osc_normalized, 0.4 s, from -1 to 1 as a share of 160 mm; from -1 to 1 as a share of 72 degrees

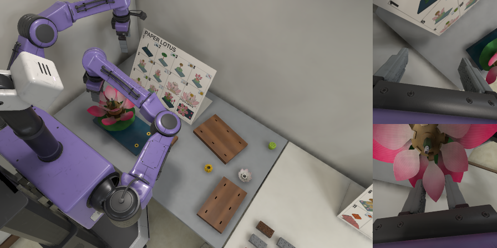R 347 184 212, -7 16 -98, -88 -48 -1, 38. L 620 276 258, 0 0 -100, -80 -59 0, 94. Base. Camera -4 -458 1085, 46 26 -85, 59 -80 7

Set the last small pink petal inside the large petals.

[0.016, -0.001, -0.026, 0.014, -0.005, -0.027, 0.21, 0.000, 0.000, 0.000, 0.000, 0.000, 0.000, -1.00, 0.000, 0.000, 0.000]
